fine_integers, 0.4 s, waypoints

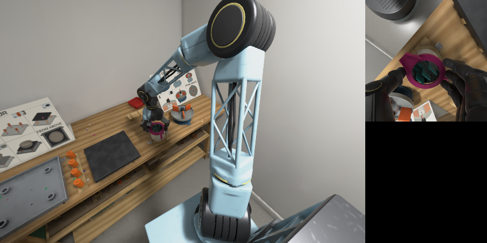R 631 15 113, 10 -4 -99, 61 80 3, 93, tips 0 -59 176, 30 47 178, 0 57 178, -30 50 178. Base. Camera 12 164 757, 63 -34 -70, -48 -88 0
63136,1510,11260,9730,28781,-109,9262,0,-5933,17600,3034,4671,17803,0,5658,17813,-3034,4964,17836,0,0,0

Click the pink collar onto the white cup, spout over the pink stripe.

63217,1453,10776,9759,28847,44,7775,0,-4986,17620,3034,4573,17792,0,4610,17803,-3034,4549,17825,5,0,-1
